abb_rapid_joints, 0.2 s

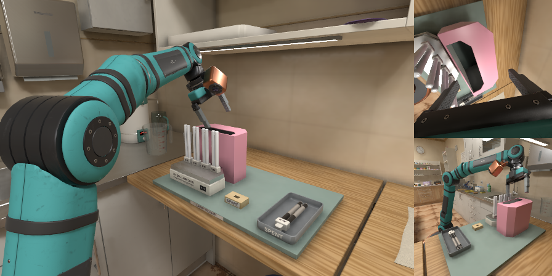R joints -4 15 66 -26 90 121, 834 -39 236, 17 -43 -89, 85 -40 35, 110. Camera 20 -277 401, 91 31 -28, 32 -95 -2
MoveAbsJ [-4.3,15.1,66.3,-25.9,89.5,120.9], vmax, fine, tool0;
g_MoveTo 110.0;

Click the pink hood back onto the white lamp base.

MoveAbsJ [-1.7,18.6,64.8,-17.9,94.8,116.2], vmax, fine, tool0;
